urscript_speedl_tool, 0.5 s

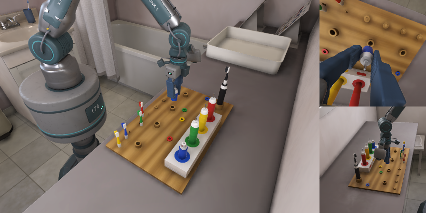R 72 503 683, 0 100 1, 56 -1 83, 27. Camera 616, 0 65 76, 100 0 0

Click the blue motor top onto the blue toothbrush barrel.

speedl(in_tool([-0.123, -0.167, -0.105, -0.02, -0.01, 0.00]), a=5)
rq_move(254)
